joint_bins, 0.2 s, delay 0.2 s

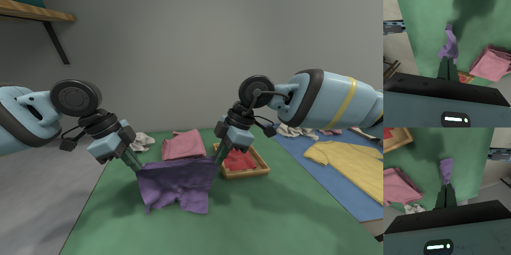R joints 135 41 -92 105 -64 80 155, 473 -114 208, -12 33 -94, -99 0 13, 2. L joints 126 42 -81 106 111 -85 -23, 473 121 211, -11 -34 -93, 99 0 -11, 2. Torso joints 344. Base. Head -6 34. Camera 223 -9 502, 82 -8 -57, -10 -99 0

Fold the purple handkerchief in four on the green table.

121 120 127 108 128 131 116 0 122 121 127 109 126 126 115 4 128 128 128 128 128 128
